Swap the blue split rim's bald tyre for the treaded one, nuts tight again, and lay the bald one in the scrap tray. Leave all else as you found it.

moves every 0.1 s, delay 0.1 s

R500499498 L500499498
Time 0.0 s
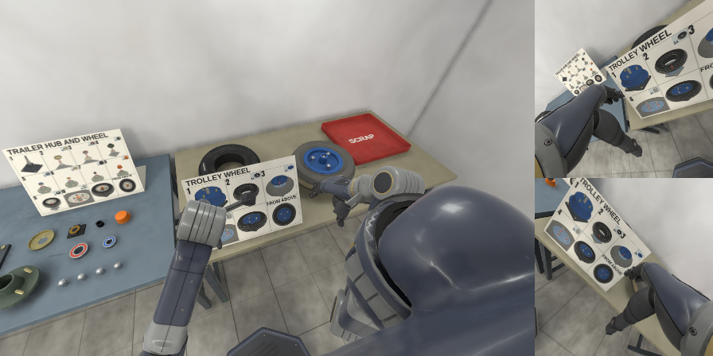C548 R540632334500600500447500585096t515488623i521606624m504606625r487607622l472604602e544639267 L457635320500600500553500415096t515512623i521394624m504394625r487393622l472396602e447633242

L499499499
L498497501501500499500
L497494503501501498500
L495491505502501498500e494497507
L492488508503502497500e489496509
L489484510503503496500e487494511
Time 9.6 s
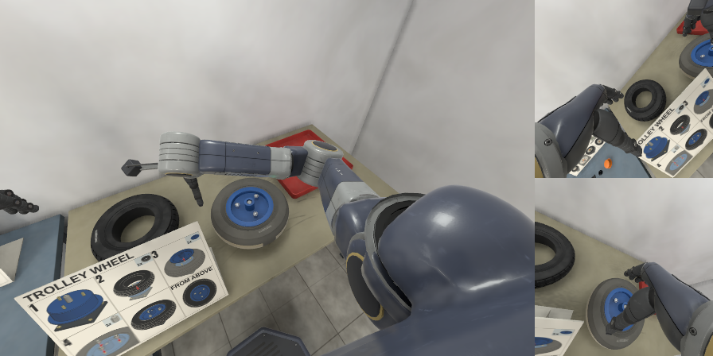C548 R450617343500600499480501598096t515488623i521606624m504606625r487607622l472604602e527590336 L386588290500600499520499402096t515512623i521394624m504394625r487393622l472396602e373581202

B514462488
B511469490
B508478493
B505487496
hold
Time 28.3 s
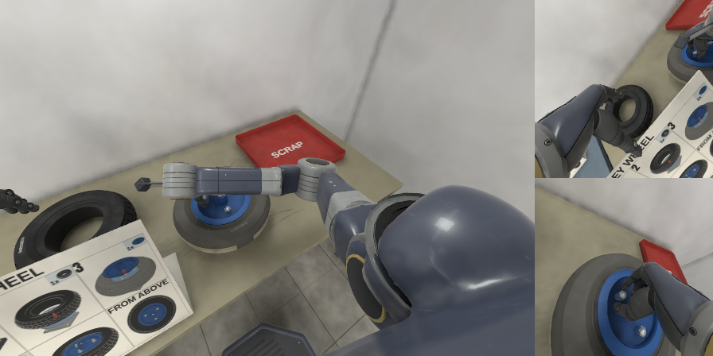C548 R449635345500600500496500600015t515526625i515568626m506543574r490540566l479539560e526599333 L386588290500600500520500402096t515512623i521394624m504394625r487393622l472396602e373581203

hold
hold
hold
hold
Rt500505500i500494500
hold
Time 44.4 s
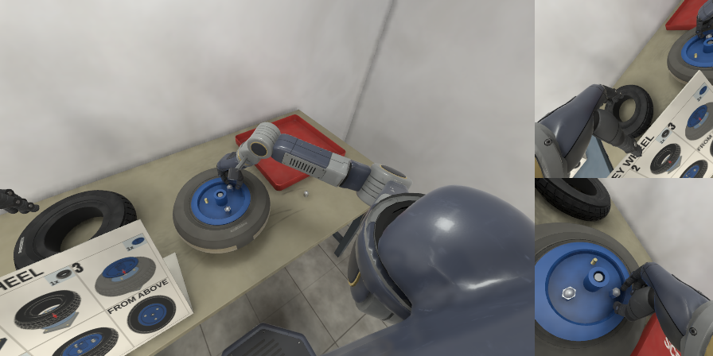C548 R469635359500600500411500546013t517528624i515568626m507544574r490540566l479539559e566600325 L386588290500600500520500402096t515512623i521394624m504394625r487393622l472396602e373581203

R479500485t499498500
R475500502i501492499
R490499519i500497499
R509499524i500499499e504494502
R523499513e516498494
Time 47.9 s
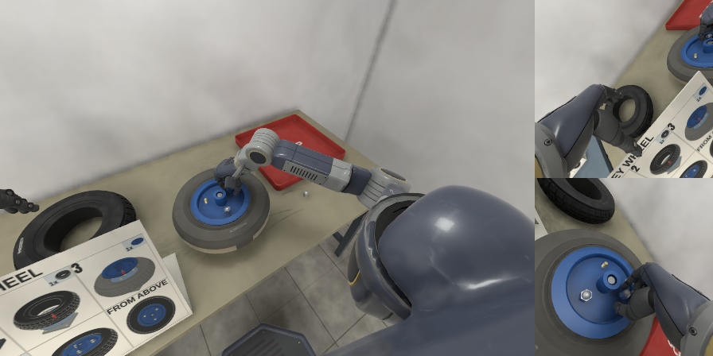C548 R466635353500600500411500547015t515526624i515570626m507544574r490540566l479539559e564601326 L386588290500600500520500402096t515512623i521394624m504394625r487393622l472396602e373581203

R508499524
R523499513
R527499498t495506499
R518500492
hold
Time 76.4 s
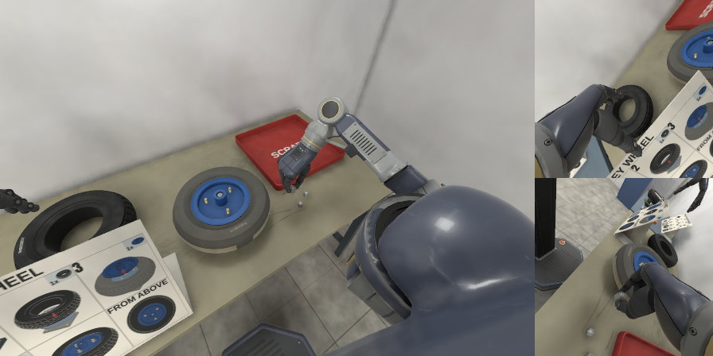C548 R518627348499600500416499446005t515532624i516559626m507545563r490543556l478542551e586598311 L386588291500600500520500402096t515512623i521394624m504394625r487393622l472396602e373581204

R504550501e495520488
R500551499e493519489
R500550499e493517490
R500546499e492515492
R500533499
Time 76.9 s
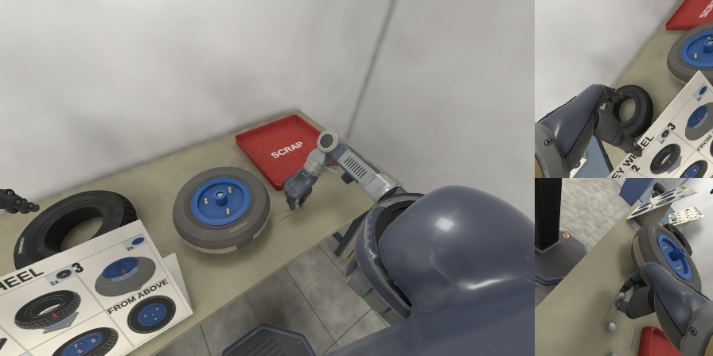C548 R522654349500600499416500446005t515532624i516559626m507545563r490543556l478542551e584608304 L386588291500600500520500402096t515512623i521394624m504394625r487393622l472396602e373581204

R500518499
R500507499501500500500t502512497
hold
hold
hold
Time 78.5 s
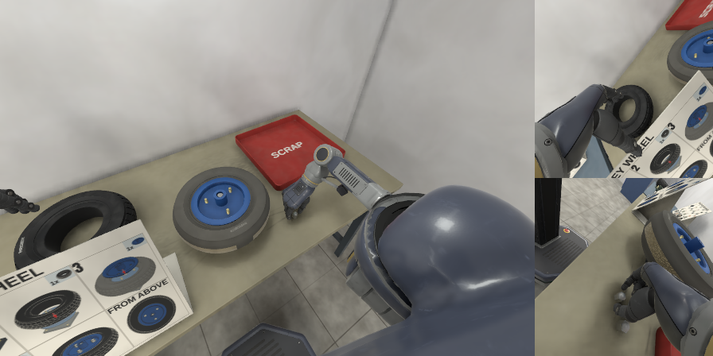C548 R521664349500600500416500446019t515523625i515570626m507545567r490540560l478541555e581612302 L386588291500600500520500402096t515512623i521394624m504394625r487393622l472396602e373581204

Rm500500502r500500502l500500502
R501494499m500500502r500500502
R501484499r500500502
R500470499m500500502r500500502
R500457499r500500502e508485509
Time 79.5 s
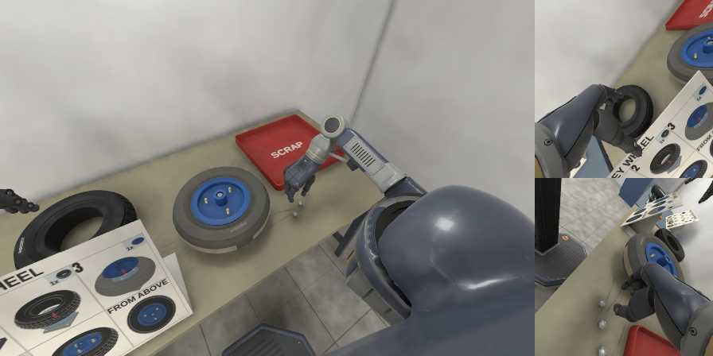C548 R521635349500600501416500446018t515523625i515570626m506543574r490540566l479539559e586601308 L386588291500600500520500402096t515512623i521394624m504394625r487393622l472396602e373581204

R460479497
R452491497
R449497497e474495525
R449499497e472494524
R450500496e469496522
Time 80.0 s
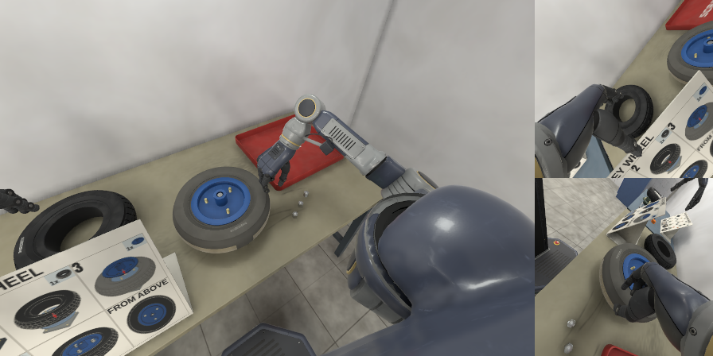C548 R499624348500600500416500446018t515523625i515570626m506543574r490540566l479539559e576596321 L386588291500600500520500402096t515512623i521394624m504394625r487393622l472396602e373581204

R450500496e466496521
R449499497e464495520
R449500497e462494518
R450503497e461495515
R462503497e470496510
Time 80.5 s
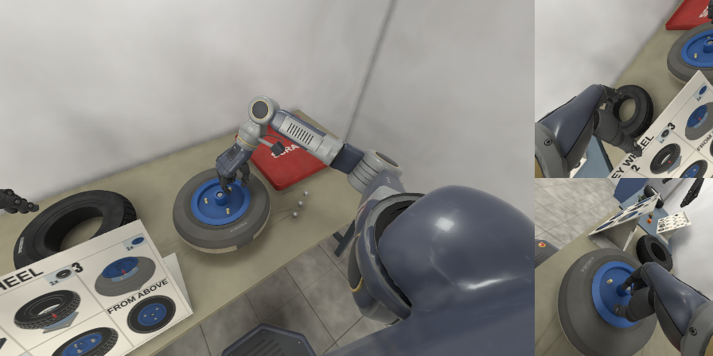C548 R471624347500600500416500446018t515523625i515570626m506543574r490540566l479539559e557593332 L386588290500600500520500402096t515512623i521394624m504394625r487393622l472396602e373581204

R483501498
hold
hold
hold
hold
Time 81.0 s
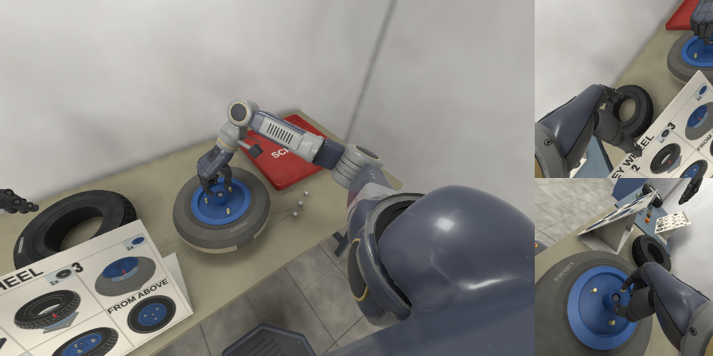C548 R461625346500600500416500446018t515523625i515570626m506543574r490540566l479539559e550592335 L386588290500600500520500402096t515512623i521394624m504394625r487393622l472396602e373581203

hold
Rt500496500i501505500m500500504
Rt500486502i502516502m499502521
Rt500473500i505527500m498522542
Rt501469498i507526498m499554545
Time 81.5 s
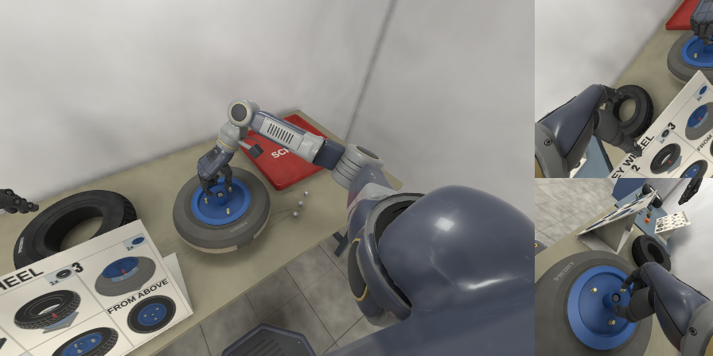C548 R461625346500600500416500446025t515519625i516576627m506543580r490540566l479539559e550592335 L386588290500600500520500402096t515512623i521394624m504394625r487393622l472396602e373581204

Rt501477497i506520497m501555530
Ri505511498m502543510
Rt500496499i502505499m502519500
hold
R501501499t500503501i500496501m500496500
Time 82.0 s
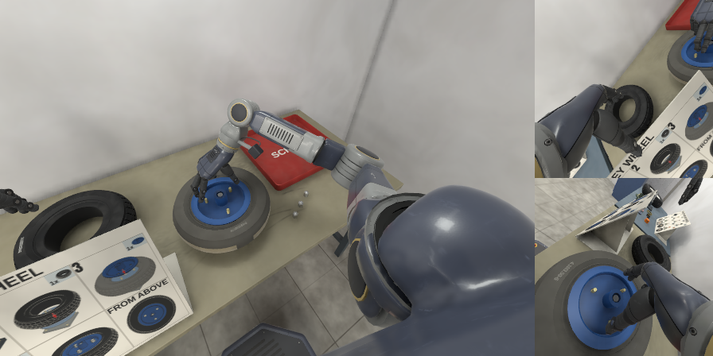C548 R461625346500600500416500446096t515488623i524606624m506603626r490540566l479539559e550592335 L386588290500600500520500402096t515512623i521394624m504394625r487393622l472396602e373581204

R501508499t500511501i500488501m500488500
R501516499t500511501i500488500m500488500
R501519500t500512500i500492499m500488500
R501518500t500511500i500492499m500488500
R501511500t500512500i500489500m500489500
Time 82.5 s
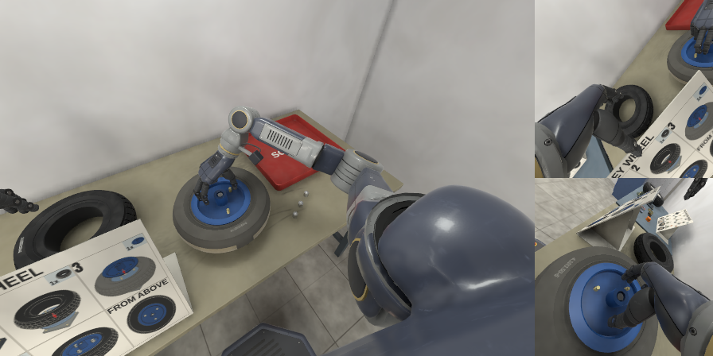C548 R461631346500600500416500446078t515500624i523592625m507593625r490540566l479539559e550595333 L386588290500600500520500402096t515512623i521394624m504394625r487393622l472396602e373581204

Rt500505500i500495500m500498500
R500499499t500503500i500498500m500498500
Rt500501500i500499500m500498500
Rt500506500i500496500m500495499r500500499l500500499
Rt500501500i500499500m500499500r499500500l501500500
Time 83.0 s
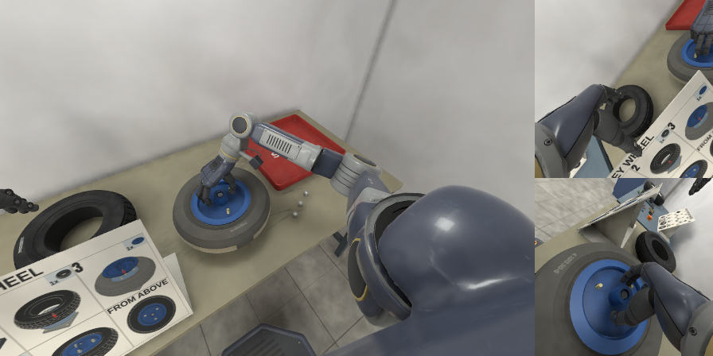C548 R461634346500600500416500446060t515509624i523585625m506583625r490540566l479539559e550597333 L386588290500600500520500402096t515512623i521394624m504394625r487393622l472396602e373581204

Rt500507500i500496500m500497500r500500499l500500499
Rt500504500i500495500m500496500r500500501l500500501
Rm500495500
Rt500504500i500495500m500495500
Ri500495500m500495500
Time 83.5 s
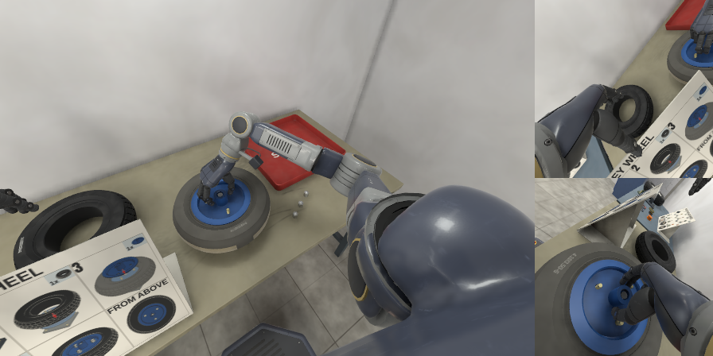C548 R461634346500600500416500446047t516516624i523578625m506578625r490540566l478539559e550597333 L386588290500600500520500402096t515512623i521394624m504394625r487393622l472396602e373581204

Rt499504500i500495500m500495500
Rt499504500i500495500m500495500
Rt500504500i500495500m500495500
Rt500504500i500495500m500495500
Rt500505500i500495500m499500500
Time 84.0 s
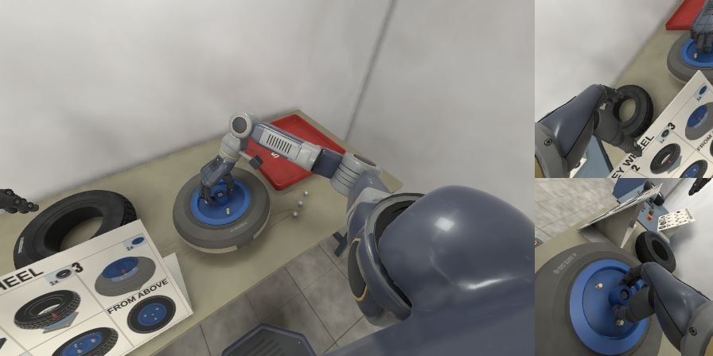C548 R461634346500600500416500446035t515521625i523571625m506571625r490540566l478539560e550597333 L386588290500600500520500402096t515512623i521394624m504394625r487393622l472396602e373581204

Rt500506499i500498499m500498499r500500499
Rt501514497i499494499m500494498r500500497l501500498
Rt502522494i499490497m500489496
Rt502522493i499489497r500500497l501500497
Rt503523494i499487497m499488496r500500497l501500497
Rr500500497
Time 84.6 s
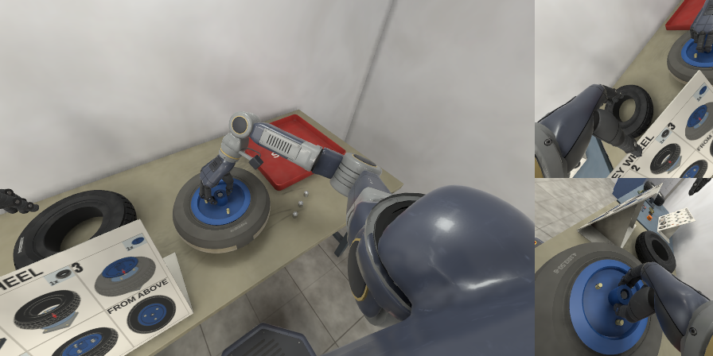C548 R461634346500600500416500446030t514524624i524569625m506569625r490540563l479539558e550597333 L386588290500600500520500402096t515512623i521394624m504394625r487393622l472396602e373581203

R501498499r500500497l500500498
R501491499r500500497l500500498
R501482499
R501477499t503523493m500489496r500501497l500501498
R504476499e501487505
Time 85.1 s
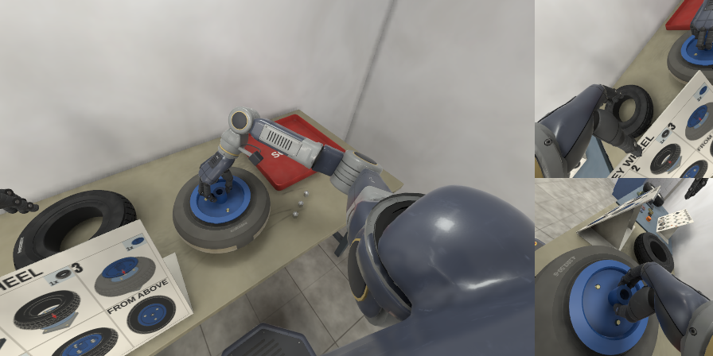C548 R461629346500600500416500446030t515524624i524569626m506568625r490540559l479539554e550595333 L386588290500600500520499402096t515512623i521394624m504394625r487393622l472396602e373581203

R516472504500504500500e512486503
R531471509500508500500r499501499l500501498e524490498
R543481513500511500500e534498490
R550492516500513500500e538503484
R553498517500514500500i498487496r500501499l500501499e538505480
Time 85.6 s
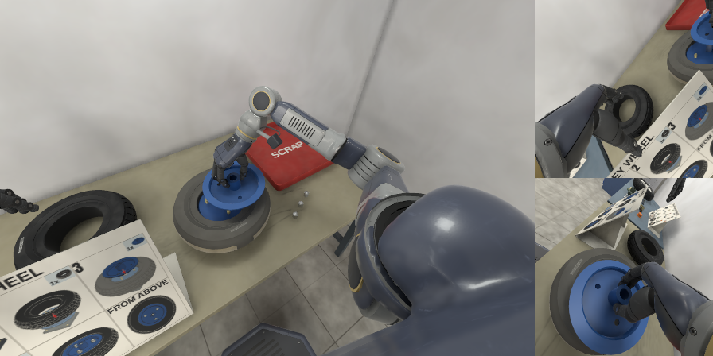C548 R475618351500600500409500458030t516524624i524569626m506568625r490541557l478541551e560591332 L386588290500600500520500402096t515512623i521394624m504394625r487393622l472396602e373581203

R552498516500514500500e536505478
R551498516500514500500e532504478
R552498516500514500500e529503478
R552498516500513499500e526502478
R552499516500513499500e522501479
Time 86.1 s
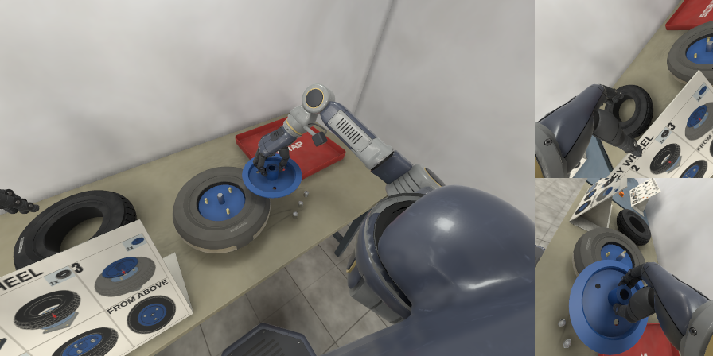C548 R503618360499600500401499483030t515524624i524569625m506568625r490542556l478542551e579594320 L386588290500600500520500402096t515512623i521394624m504394625r487393622l472396602e373581203

R552499516500514500500e520500479
R552498516500514500500e518499481
R551497516500514500500e516497483
R551498516500514499500e513497485
R551498516500514499500t501523494r500501500e511495488
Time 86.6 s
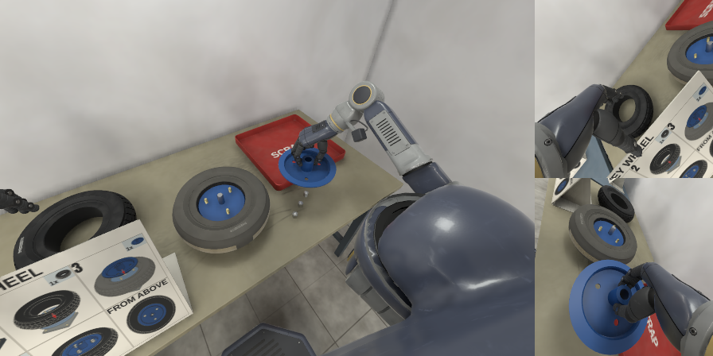C548 R532618370499600500400499510030t516524624i524569625m506568625r490542556l478542551e590595308 L386588290500600500520500402096t515512623i521394624m504394625r487393622l472396602e373581203

R551498516500513500500e510494489
R552498516500513500500e509493491
R551499515500514499500e508492493
R550503515500514499500e506494495
R546511514501512500500e503498497
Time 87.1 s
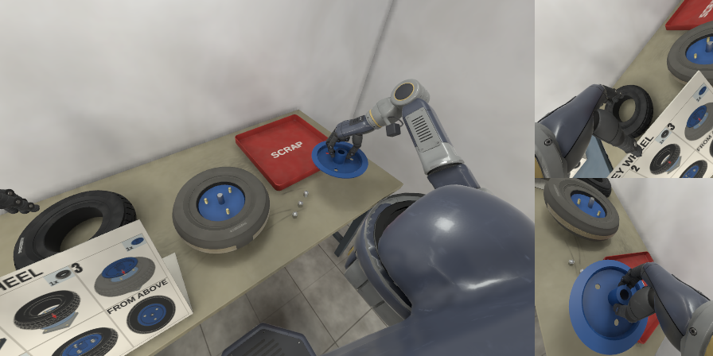C548 R557619378499600500405500533030t515523625i524569625m506568625r490543556l478542551e595592302 L385588290500600500520500402096t515512623i521394624m504394625r487393622l472396602e373581203

R533527510501509500500e499507496
R519541506500506499500e495515496
R508550502e492520496
R501552499e490521496
R498552498e489520497
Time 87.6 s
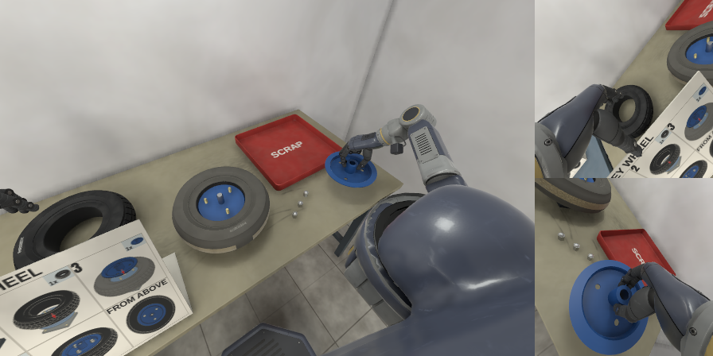C548 R573636384500600500411500546030t515523625i524569625m506568625r490543556l478542551e594597300 L385587291500600500520500402096t515512623i521394624m504394625r487393622l472396602e373581203

R498549498e488518500
R499535499e491512501
R500520499e494507501
R500507499e497503501
R499500498
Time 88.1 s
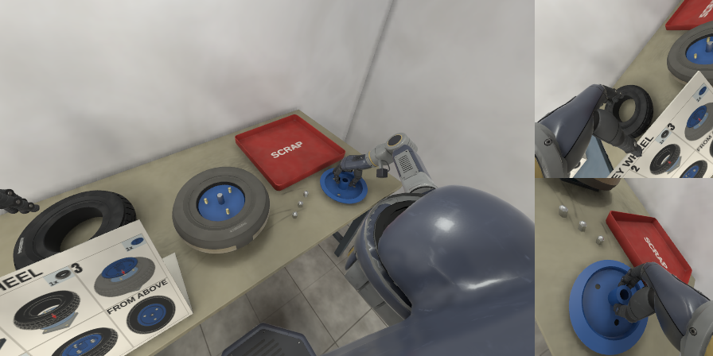C548 R573660384500600500411500546030t515523625i524569625m506568625r490543556l478542551e589605299 L385588290500600499520499402096t515512623i521394624m504394625r487393622l472396602e373581203

hold
hold
hold
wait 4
R499499498t501512498i499494499m500495499 L504485501501502501500
R499495498t499500500i500499500m500499500 L510472503502505502500
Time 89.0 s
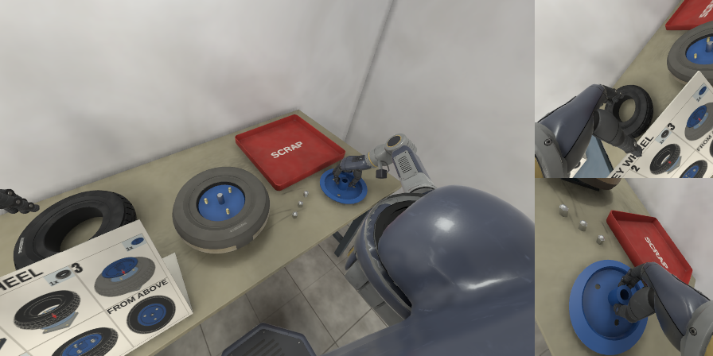C548 R573660384500600500411500546030t515523625i524569625m506568625r490543556l478542551e589606299 L386587291500600500520500402096t515512623i521394624m504394625r487393622l472396602e373581203

R500476499t500499500i500502500m500502500 L517475507504508502500
R500455499t500498500i500503500m500503500e511484500 L523485510505511503500
R499446498t501497500i500504500m500504500e513480501 L525493510505512503500
R498446498501499501500t501490500i500511500m500511500r500500503l500499501e511480503 L524498510506511503500
R494447497501497501500t501483500i500518500m500518500r500499504l501498505 L525500511506511502500
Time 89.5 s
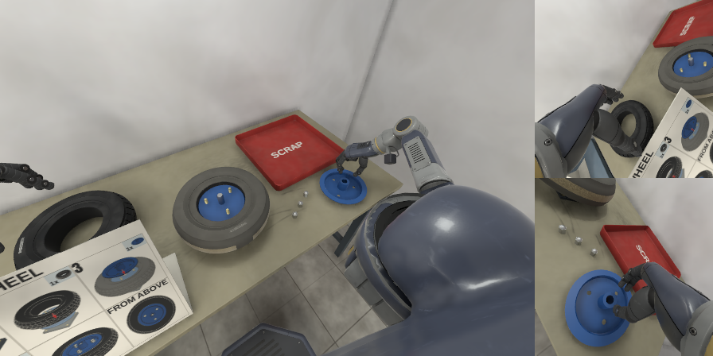C548 R572642383500600500411500546037t514520625i524573626m506572625r490543556l478542551e593600299 L396578296495600508502508400096t515512623i521394624m504394625r487393622l472396602e371577211

R490448496501495501500t500484500i500516500m500517500r500496505l500498504 L525500511506512502500
R481454494502492503500r500498506l501498506 L525500512506512502500e501505510
R473461492504488504500r500500504 L524500511506511502500
R466472490505486505500r500501503l501499504e499496506 L524500511506512501500
R463482489505484506500r500500502 L525500511507512501500
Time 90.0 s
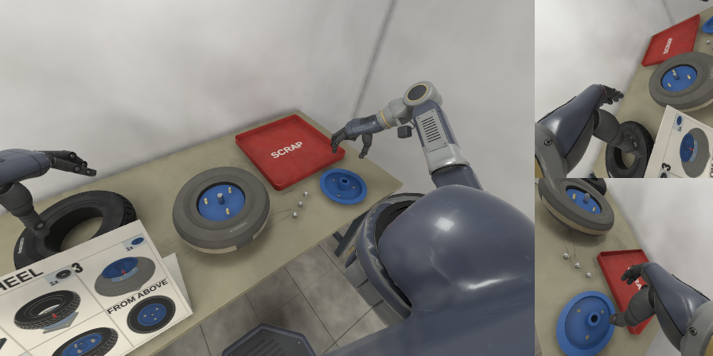C548 R564619381496600504406495534072t515503625i524590626m506590625r490540563l479539557e595593301 L409578303494598519482517403096t515512623i521394624m504394625r487393622l472396602e372580217

R462487488504483506500 L525500511507511501500
R461487489504483506500r500499501 L525500511506511500500
R461487489504484507500r500500501e491503511 L524500512506512500500
R461486489504484508500e491502511 L524500512507512500500
R461486489503483508500 L525500511507511499500
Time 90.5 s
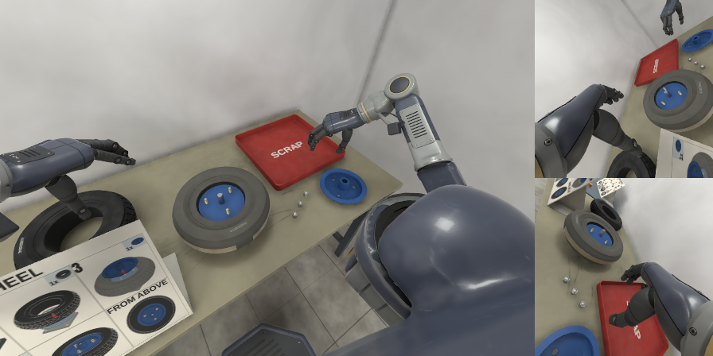C548 R541610376481598510402481500073t515502625i524590626m506590625r490540566l479539559e592594305 L424578311499595532459529414096t515512623i521394624m504394625r487393622l472396602e374584224

R461486489502483507500 L525500511507511499500
R461487489502484508500 L524500512507511499500e506510512
R460487489502484508500 L525500512507511499500e507508513
R460486489501484508500 L525502511507512498500e508511512
R460486489500483508500 L524506511506511498500e510515512
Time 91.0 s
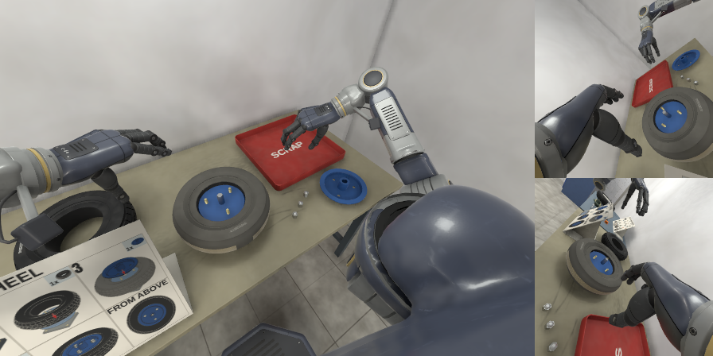C548 R518603370465593506410468469073t515502625i524590626m506590625r490540566l479539559e584595314 L438578319508590543442540429096t515512623i521394624m504394625r487393622l472396602e378590232

R460487490500483508500 L521515510505510498500e511521507
R460486490500484508500 L517525508505508498500
R459486490499484508500 L510533504503505498500
R461487490498485507500e472492521 L504533500
R476492493499491505500 L501521499
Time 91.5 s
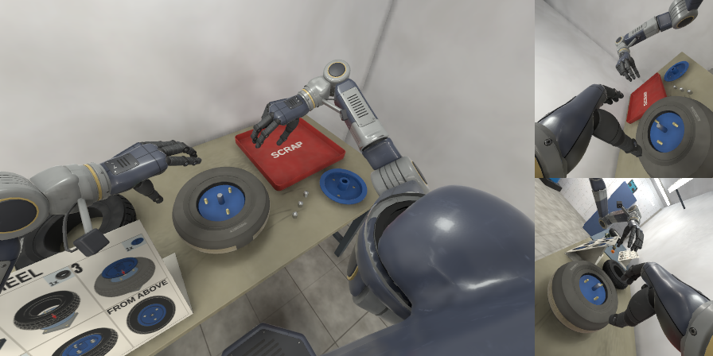C548 R496595365452587491430455444073t515502625i524590626m506590625r490540566l479539559e571594325 L448591324518586548434547441096t515512623i521394624m504394625r487393622l472396602e384601234

R492497497500497502500
L501500498
hold
hold
hold
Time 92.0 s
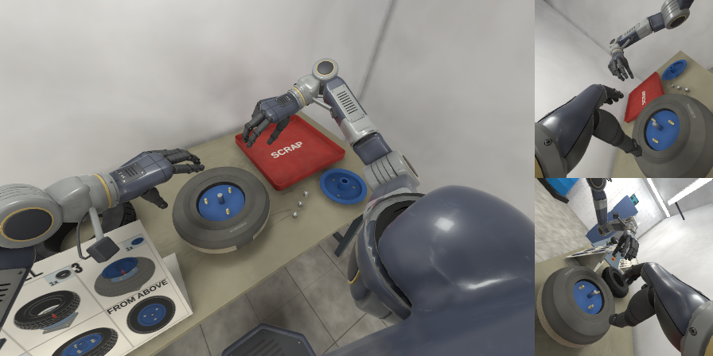C548 R492594364450586488435453441073t515503625i524590626m506590625r490540566l479539559e567592328 L448594324518586548434547441096t515512623i521394624m504394625r487393622l472396602e386606231

R500499498 L498499499
L497499499
hold
L500500498
hold
hold
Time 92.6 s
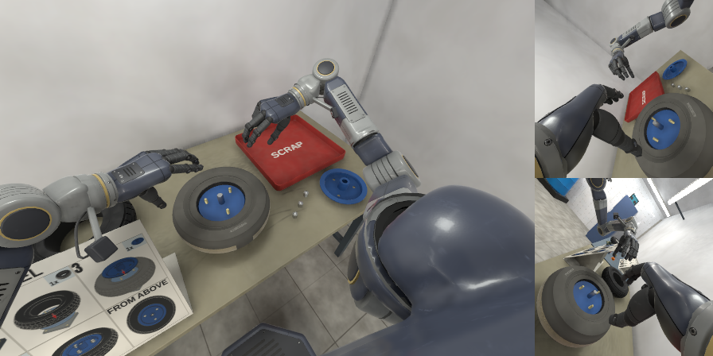C548 R492594364450586488434453441073t515503625i524590626m506590625r490540566l479539559e567592328 L447594324518586548434547441096t515512623i521394624m504394625r487393622l472396602e386606231

Ri500501500
Rt500497500i499505500m500503500r500499505l500500501
Rt500491499i498510500m499508500r499499523l501498514
Rt500487499i497511500m499513500r497527550l499510538
Rt501488498i498510499m498513500r496559550l494542547
Ri499506499r498561532l491562531
Rr500538509l494553508
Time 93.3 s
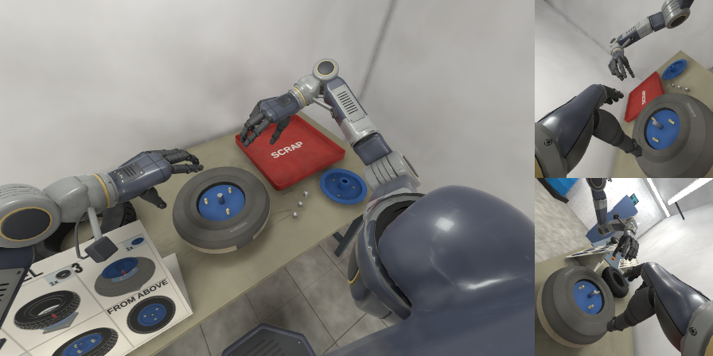C548 R492594364450586488434453441096t515490624i521603625m505602626r488561615l478547597e567592328 L447594324518586548434547441096t515512623i521394624m504394625r487393622l472396602e386606231

Rt500499500r501517498l499528494
Rr500509498l500512494
hold
hold
Rr500501500 B500498502
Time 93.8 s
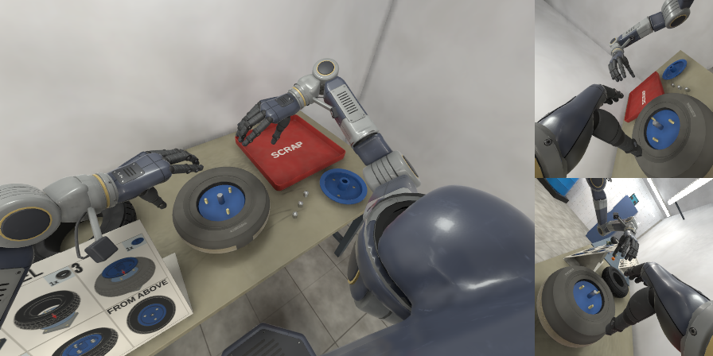C548 R492594364450586488434453441096t515488623i521606624m504606626r487606622l472602604e567592328 L447594324518586548434547441096t515512623i521394624m504394625r487393622l472396602e386606231

Rl500502499 B498492510
B496484521
B494475532
B493466541
B492459550
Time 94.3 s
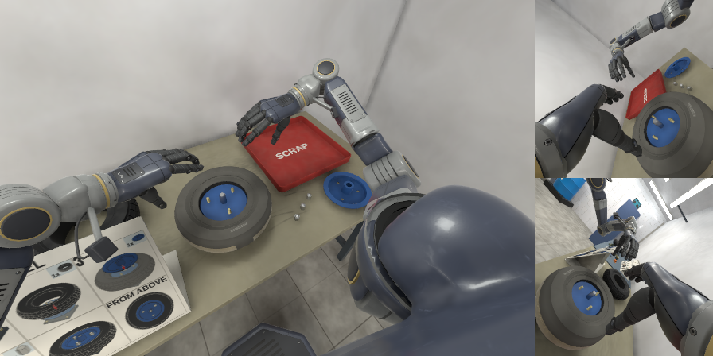C548 R492594364450586488434453441096t515488623i521606624m504606626r487607622l472604602e569592330 L448594324518586548434547441096t515512623i521394624m504394625r487393622l472396602e389606230

B492453559
B491447566
B490443571
B490440575
B490438578
